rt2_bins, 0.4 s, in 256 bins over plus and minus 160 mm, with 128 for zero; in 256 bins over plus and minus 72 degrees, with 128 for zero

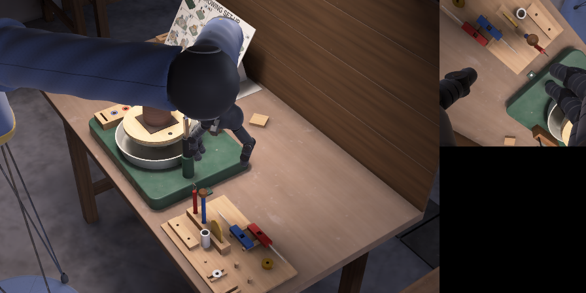R 607 -398 1018, 0 0 -100, -64 77 0, 99, tips 0 -62 177, 15 60 178, -15 60 178. Base. Camera -58 -1430 2106, 41 64 -65, 84 -54 0

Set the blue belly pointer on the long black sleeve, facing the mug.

0 129 96 119 128 128 99 88 128 128 128 128 128 128 128 128 128 128 128 128
